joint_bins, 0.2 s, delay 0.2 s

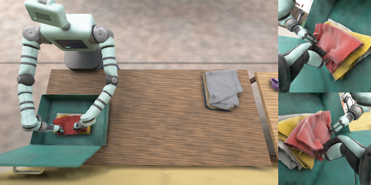R joints 84 26 -50 34 119 -78 -63, 698 -84 62, 27 0 -96, -5 100 -1, 4, tips 15 33 104, 20 51 105, 4 50 105. L joints 75 27 -39 53 103 -76 -44, 674 65 57, 26 -1 -97, -7 100 -2, 5, tips 11 -40 102, 18 -55 105, 4 -61 105. Torso joints 183. Base. Camera 778 482 1135, -33 -1 -94, -1 100 -1

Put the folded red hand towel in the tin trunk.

128 128 128 129 128 128 128 0 128 128 128 128 128 128 128 128 128 128 128 128 128 128 128 128 167 126 139 128 128 128 128 128 124 127 128 128 128 128
